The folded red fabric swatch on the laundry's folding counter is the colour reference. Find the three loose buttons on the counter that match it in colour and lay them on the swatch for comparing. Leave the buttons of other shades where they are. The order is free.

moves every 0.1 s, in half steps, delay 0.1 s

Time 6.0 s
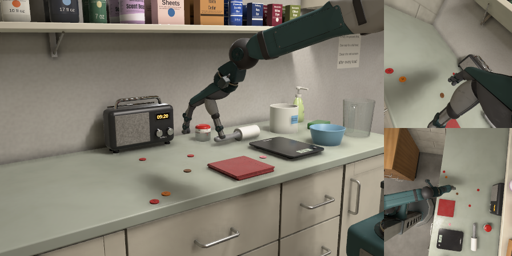C513 R509558496500600499418500558096t515488623i521606624m504606625e606488434

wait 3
Re499492502
R500502500
Re496484502
Re495478503
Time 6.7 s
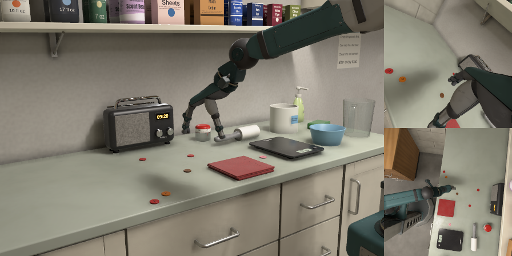C513 R509558496499600499419500558096t515488623i521606624m504606625e606486434

Re495476503
Re495476503
Re493472505
Re492470506
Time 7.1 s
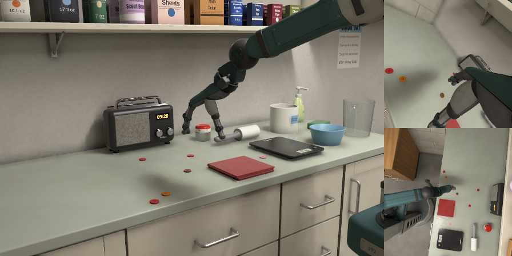C513 R509558496500600499419500558096t515488623i521606624m504606625e605482435

Re492468506
Re489466506
Re488464508
Re487462509
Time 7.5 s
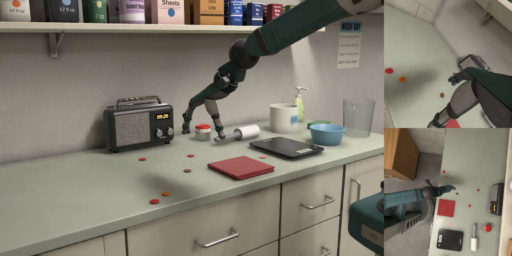C513 R509558496500600499419500558096t515488623i521606624m504606625e603475436

Re487462509
Re485464511
Re485464511
Re482464511
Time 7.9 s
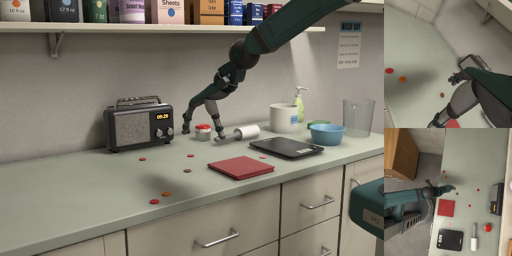C513 R509558496500600499419500558096t515488623i521606624m504606625e600466438

Re482464511
Re482466511
Re481466513
Re481466513
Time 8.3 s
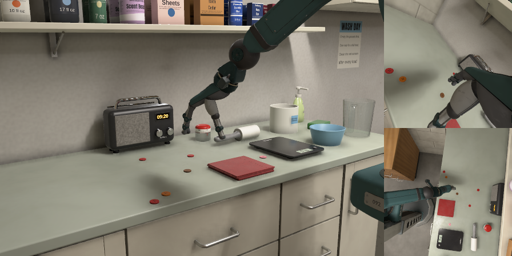C513 R509558496500600499419500558096t515488623i521606624m504606625e596459441

Re480466514
Re480466514
Re478468516
Re478468516
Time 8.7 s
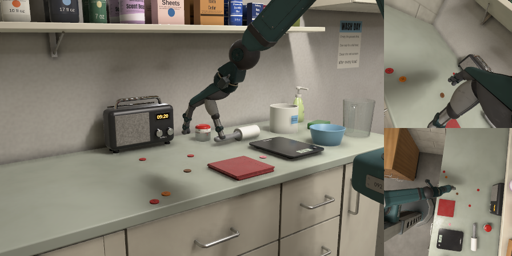C513 R509558496500600499419500558096t515488623i521606624m504606625e592451444

Re478470516
Re478470516
Re478472516
Re478474516
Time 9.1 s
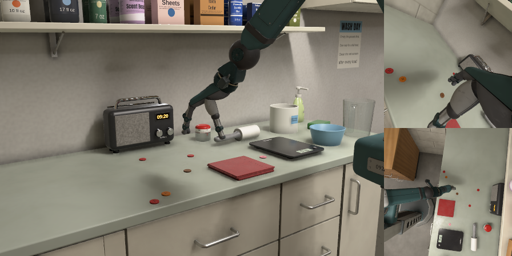C513 R509558496500600499419500558096t515488623i521606624m504606625e587444447

R500498500e482478511
Re487482509
Re488486508
hold
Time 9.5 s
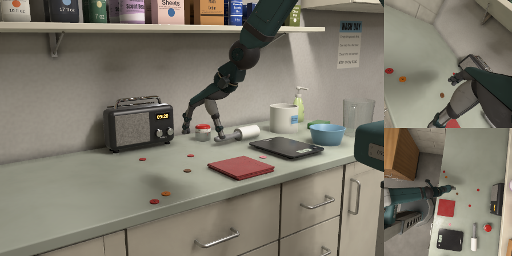C513 R509558496500600499419500558096t515488623i521606624m504606625e583440450

Re493492505
hold
Re495492503
hold
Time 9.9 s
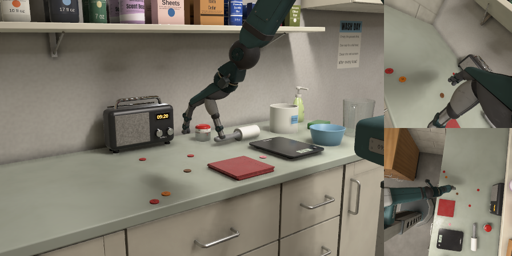C513 R509558496500600499419500558096t515488623i521606624m504606625e582438451

hold
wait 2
Rm500499500
Ri498500500m500485500
Ri496500500m500453485
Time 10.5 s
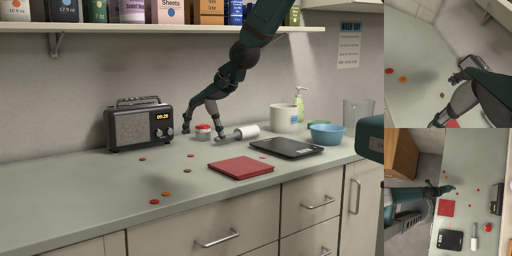C513 R509558496499600499419500558096t515488623i521606624m504606625e581437451

Ri495500500m501445465
Rm502458453
Ri498500500m502482464
hold
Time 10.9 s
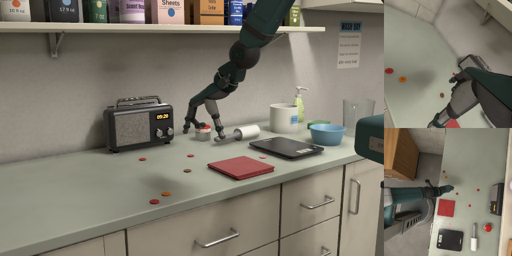C513 R509558496499600499419500558074t515488623i516605624m505548592e581437451

hold
hold
R491504513498508506500t500511501i500489501
R481508528495518512500
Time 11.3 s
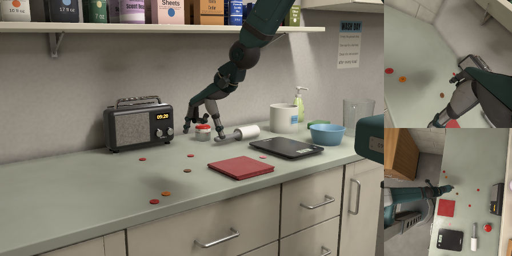C513 R509558496499600499419500558072t515488623i516605624m506543575e581437451

R470516540491524516500t500513501i500487500
R465522549491528519500t500510496i499487489
R462524557490530521500t500512490i500486484
R459528560490530521500t501513483i501489484
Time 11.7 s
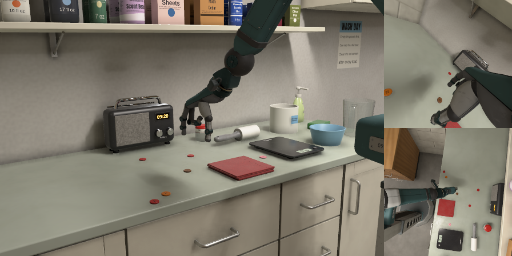C513 R503561504488599495430495571047t515503624i515587623m506543575e576442457

R459530560492528522500i501491492
R459530560492528525500t500510491i500497497
R461530561490526523500t499503497i500496500
R459532563490526523500t500503499
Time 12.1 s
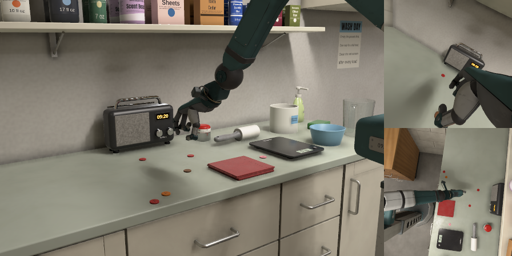C513 R493567517471595491448491585027t516517608i516574608m506543575e568451465

R458532561490524523500i500498499
R459534560490524523500t501506499i501494498m500500497
R459534560491524526500t500501499i500498499m500500499
R458534558491524526500t500504499i501495499m500500498
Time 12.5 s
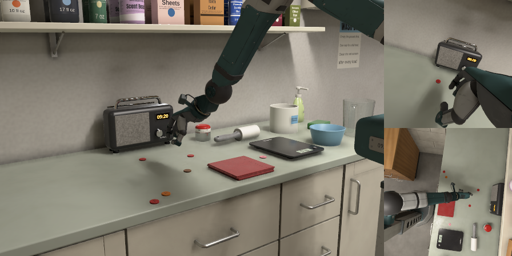C513 R483574530454588491466492594021t516521606i517571607m506543574e562463473

R456534557489522525500t500499500i499503501m500500502
R457536553489520525500
R461534545491520526500
R467532538491518526500
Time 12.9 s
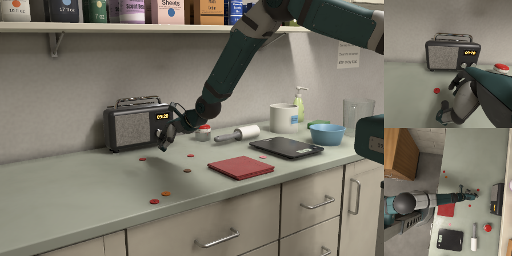C513 R473582542437577493483495598020t516522606i517571607m506543574e556478480

R476526524491512519500
R484518513495508512500
R492512506
R495508503500502503500
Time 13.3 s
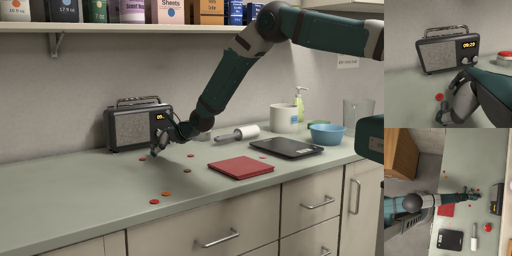C513 R466587547426567495493500600021t517522606i517572607m506543575e553489482

hold
R500502500
R500502500500500500500
R500500500
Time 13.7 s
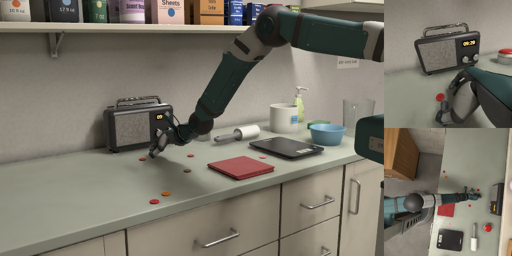C513 R466588548425566495494500600021t517522606i517572607m506543575e553491482

hold
hold
R487504502
R476508506500498500500
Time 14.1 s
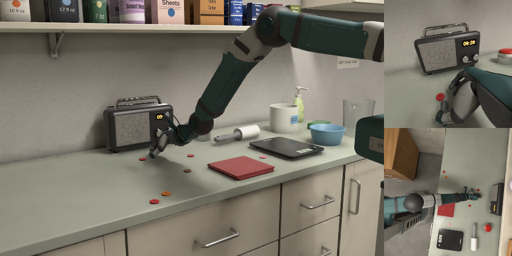C513 R465588548425566495494500600021t517522606i517572607m506543575e553491482

R471514506
R474516506
R480518504
R489518504502500501500
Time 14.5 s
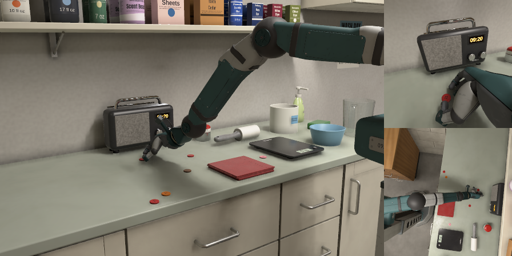C513 R459592549425566494492500600021t517522606i517572607m506543575e551497483

R496514502
R500510500500500500500
hold
Rt500500501
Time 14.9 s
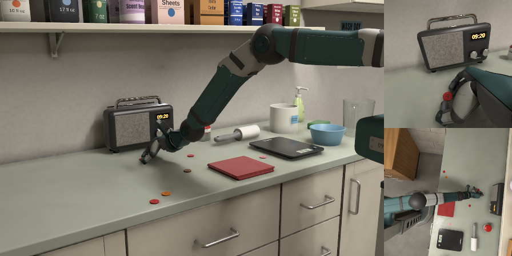C513 R458594549425566494492500600021t517522606i517572607m506543575e551501483

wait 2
Rt500505500i500496500
hold
Ri501496501
Ri501496501
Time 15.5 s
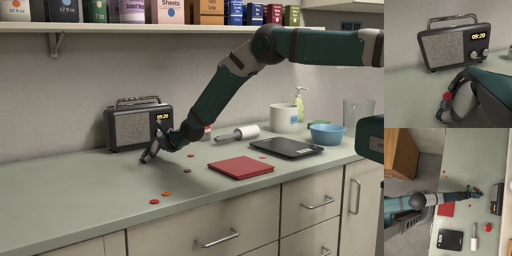C513 R458594550425566494492500600016t518525606i517569607m506543575e551501483

Rt500502500i501495500
Rt499497500i500495500
R498504499i500495500
Ri500495500
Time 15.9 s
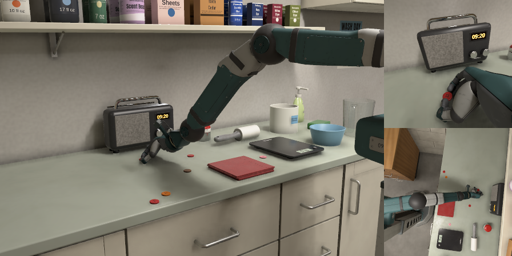C513 R458594550425566494492500600012t518526606i518564608m506543574e551501483

Ri500495500
Ri501495500
Ri501495500
Rt500501500i500499499
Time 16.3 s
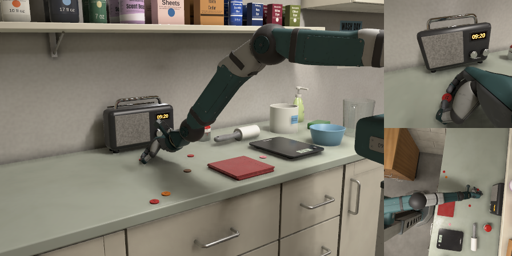C513 R458594550425566494492500600012t517524606i518559608m506543574e551501483

Rt500504499i500498498m500500497
Rt500505499
Ri501496498m500500497
Rm500500497
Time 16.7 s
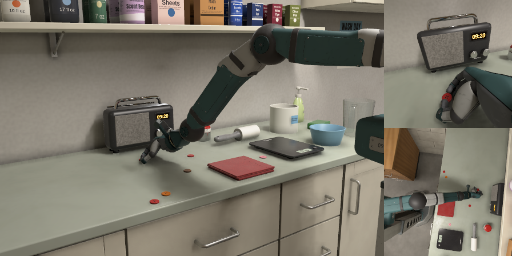C513 R458594550425566494492500600011t518525607i518560608m506543572e551501483

hold
Rm500500497
hold
R501500498m500500497
R501492498
R508478497t499502498m500500497
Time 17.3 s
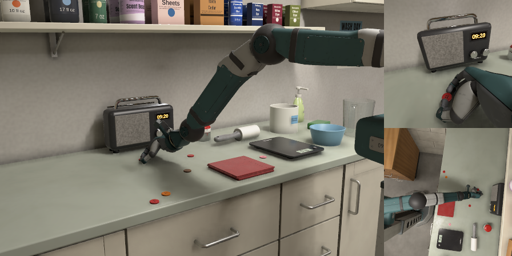C513 R458594549425566494492500600011t518526607i518560608m506543568e551501483

R521464491t499501498i500496498m500501499
R541462480t500501500i500498500m500501500
R557468470500502500500t500504501i500497501m500500509
R542482478
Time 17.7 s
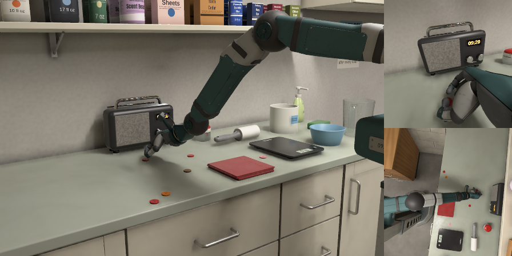C513 R463587547425566495493500600007t517528605i519555607m506544566e552491482

Rt500505501i500496501
R500502497t500505500
Rt500505500
Rt500505500
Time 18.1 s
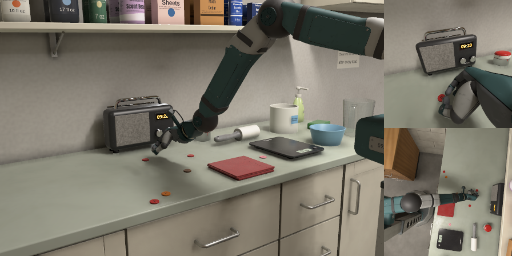C513 R468585545425566495493500600000t517533607i519552608m506543574e554485481

Rt500502500i499504500
R496506505500500500500t500488500i498518500
R490516512t500487499i498519499
R490520512t499488500i498515499
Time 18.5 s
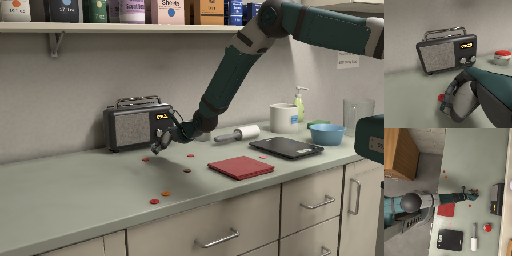C513 R468586545425566495493500600001t517535607i518557608m506544574e554486481

R491516508t499493500
R493512502
R494506500i500501500
R497506500
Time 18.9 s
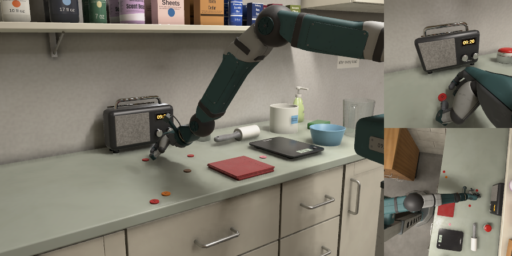C513 R466589547425566495493500600021t517522607i517572607m506544574e553491482

hold
hold
hold
R487504502
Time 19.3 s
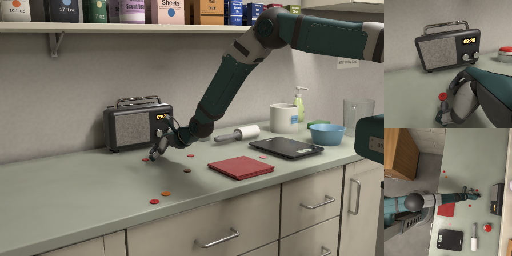C513 R466590547425566495493500600022t516521607i517572607m506544574e553492482

R478508504500498500500
R479512506
R486514504
R493512502
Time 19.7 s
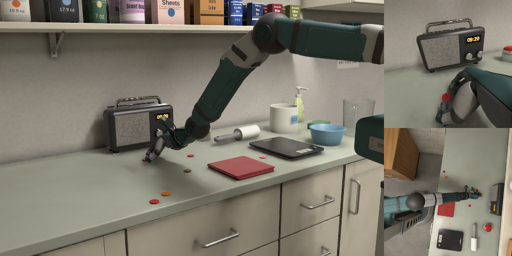C513 R462592547425566494492500600022t516521607i517572607m506544574e552495482

R497510500
hold
hold
Rt501505500i501495500
hold
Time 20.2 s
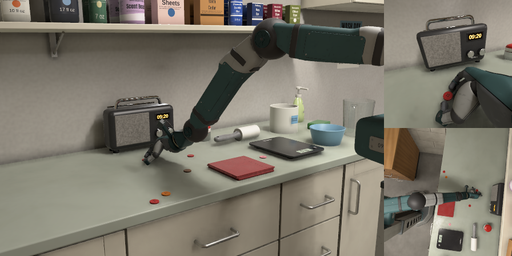C513 R461594548425566494492500600022t517521607i517572607m506544574e551498482

hold
Ri500495501
Rt500502500
Rt500502500i500495500
